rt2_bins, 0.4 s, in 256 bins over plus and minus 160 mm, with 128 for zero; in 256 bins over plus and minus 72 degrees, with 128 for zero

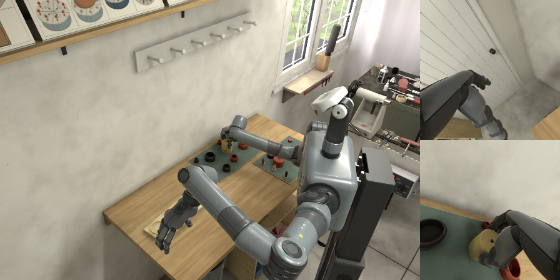R 505 -548 947, 0 0 -100, 56 -83 0, 51, tips 17 13 123, 27 80 125, 6 80 124, -14 43 57. L 507 339 1231, 0 -1 -100, -56 -83 1, 96, tips 17 13 122, 29 -106 123, 6 -107 125, -18 -107 121. Camera 237 1042 2169, 18 -78 -60, -97 -24 2

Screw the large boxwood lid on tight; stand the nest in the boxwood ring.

0 126 126 128 128 129 217 159 128 128 128 128 128 128 128 128 128 128 128 128 128 128 128 128 128 128 0 128 128 128 128 128 128 128 128 128 128 128 128
